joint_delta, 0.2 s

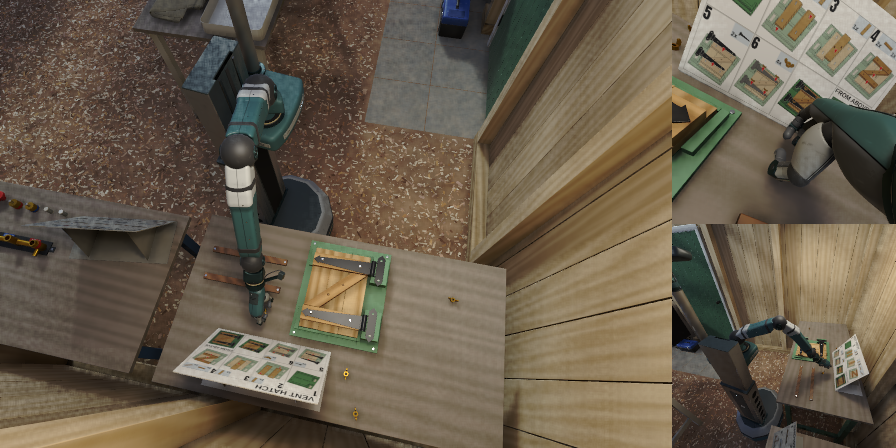R joints 73 63 83 -6 21, 281 -637 896, 22 -1 -97, 1 -100 1, 10, tips 17 29 107, 18 64 107, 6 44 74. Torso joints 769. Base. Camera 587 -752 2198, -13 36 -92, 95 31 -1

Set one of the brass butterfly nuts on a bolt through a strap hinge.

R518518501487482501t500500500i500500500m500501500 B500500500
